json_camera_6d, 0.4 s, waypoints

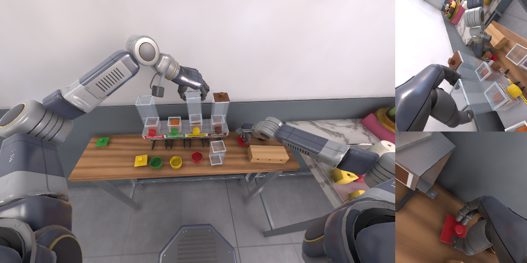R 249 41 737, 0 66 75, -5 -75 66, 29, tips 15 25 124, 24 69 125, 6 69 125, -10 40 66, -22 39 60. L -16 -135 535, 4 33 94, -100 9 1, 51, tips 15 -14 124, 24 -79 126, 6 -80 125, -10 -43 56, -22 -42 51. Base. Camera 1417, 0 -65 -76
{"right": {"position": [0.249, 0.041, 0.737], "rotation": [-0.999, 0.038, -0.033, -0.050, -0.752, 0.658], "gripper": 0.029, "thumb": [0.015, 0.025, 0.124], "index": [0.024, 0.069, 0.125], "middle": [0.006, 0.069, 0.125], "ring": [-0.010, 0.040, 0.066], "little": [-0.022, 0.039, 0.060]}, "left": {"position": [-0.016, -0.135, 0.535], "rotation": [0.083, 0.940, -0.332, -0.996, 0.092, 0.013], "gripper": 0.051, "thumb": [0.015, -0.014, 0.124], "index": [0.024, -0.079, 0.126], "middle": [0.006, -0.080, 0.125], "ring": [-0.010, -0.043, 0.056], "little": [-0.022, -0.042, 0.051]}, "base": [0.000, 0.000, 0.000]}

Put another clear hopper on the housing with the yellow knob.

{"right": {"position": [0.249, 0.041, 0.737], "rotation": [-0.999, 0.038, -0.033, -0.050, -0.752, 0.658], "gripper": 0.029, "thumb": [0.015, 0.025, 0.124], "index": [0.024, 0.068, 0.126], "middle": [0.006, 0.069, 0.125], "ring": [-0.010, 0.040, 0.066], "little": [-0.021, 0.039, 0.060]}, "left": {"position": [-0.020, -0.134, 0.542], "rotation": [0.082, 0.942, -0.325, -0.996, 0.091, 0.012], "gripper": 0.036, "thumb": [0.016, -0.035, 0.121], "index": [0.023, -0.069, 0.124], "middle": [0.006, -0.069, 0.123], "ring": [-0.011, -0.042, 0.056], "little": [-0.021, -0.042, 0.051]}, "base": [0.000, 0.000, 0.000]}
